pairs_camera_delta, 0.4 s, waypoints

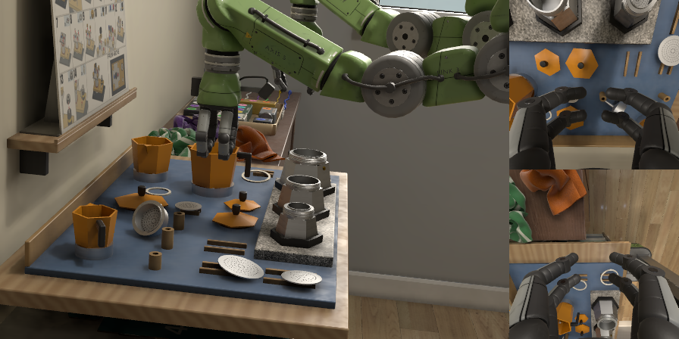R 97 -190 1891, -8 96 26, 99 10 -7, 45, tips 19 -30 147, 18 31 146, -18 30 147, -18 -30 146. L -66 -21 1423, -7 96 26, -11 25 -96, 24, tips 18 22 131, 18 -18 131, -18 -18 131, -18 19 131. Base. Camera 1329, 8 -96 -26

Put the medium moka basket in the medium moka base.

R: position x=+0 y=+0 z=+0 index index_x=+0 index_y=+0 index_z=+0 middle middle_x=+0 middle_y=+0 middle_z=+0 ring ring_x=+0 ring_y=+0 ring_z=+0 | L: grip=-15 thumb thumb_x=+0 thumb_y=-7 thumb_z=+0 index index_x=+0 index_y=+10 index_z=+0 middle middle_x=+0 middle_y=+10 middle_z=+0 ring ring_x=+0 ring_y=-8 ring_z=+0 | base forward=-1 left=+1 turn_left=+0.0
